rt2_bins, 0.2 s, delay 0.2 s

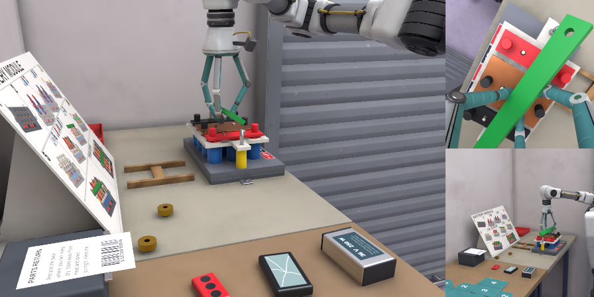R 424 -424 111, -3 -4 -100, 100 -3 -3, 17, tips 0 -16 199, 13 8 199, -12 7 198. Base. Camera 709 389 320, -31 -90 -31, -94 33 -1

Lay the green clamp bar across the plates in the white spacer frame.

0 127 129 126 125 128 130 230 128 128 128 129 129 129 128 128 128 128 128 128
